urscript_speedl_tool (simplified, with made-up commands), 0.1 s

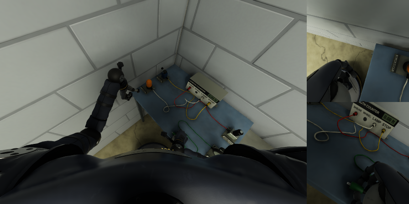R 150 738 130, -14 98 14, 71 0 71, 2, tips 18 34 106, 18 59 108, 7 44 64, -10 41 58, -21 39 52. L -121 577 368, 67 73 10, 74 -68 -1, 37, tips 15 -11 113, 15 -83 115, 7 -44 74, -10 -40 66, -21 -39 59. Base. Head 0 62. Camera 743, 0 88 47, 100 0 0

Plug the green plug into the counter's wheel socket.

right: speedl(in_tool([0.046, 0.057, -0.111, -0.05, 0.06, 0.45]), a=5)
right: rq_move(255)
right: set_thumb([-0.005, -0.020, 0.011])
right: set_index([-0.005, 0.020, 0.011])
right: set_middle([0.000, 0.000, 0.000])
right: set_ring([0.000, 0.000, 0.000])
right: set_little([0.000, 0.000, 0.000])
left: speedl(in_tool([0.000, 0.000, 0.000, 0.00, 0.00, 0.00]), a=5)
left: rq_move(156)
left: set_thumb([0.000, 0.000, 0.000])
left: set_index([0.000, 0.000, 0.000])
left: set_middle([0.000, 0.000, 0.000])
left: set_ring([0.000, 0.000, 0.000])
left: set_little([0.000, 0.000, 0.000])
set_base([0.000, 0.000, 0.00])
set_head([0.00, 0.00])
